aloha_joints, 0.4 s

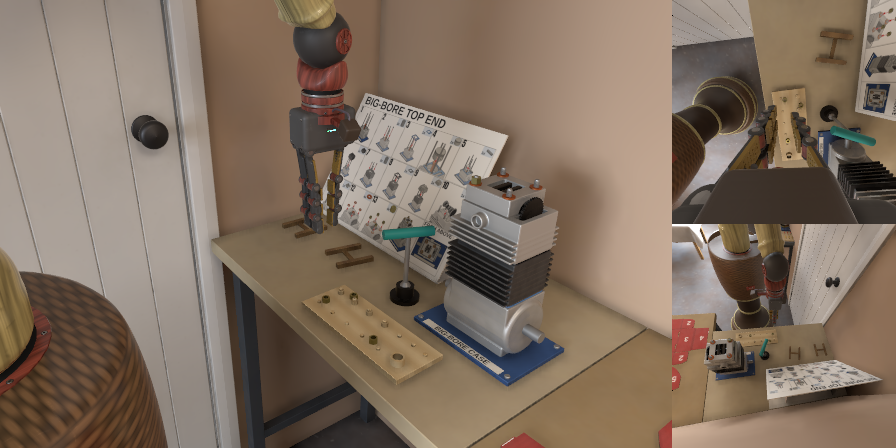R joints -1 19 30 95 1 36 -69, 583 9 177, 0 1 -100, 94 -35 0, 22. Torso joints 265. Base. Camera -58 -507 562, 71 54 -44, 61 -79 0
[-0.011, 0.328, 0.526, 1.649, 0.011, 0.633, -1.207, 0.17, 0.265, 0.000, 0.000, 0.000]

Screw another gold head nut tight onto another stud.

[-0.011, 0.418, 0.578, 1.613, 0.013, 0.522, -2.008, 0.16, 0.265, 0.000, 0.000, 0.000]
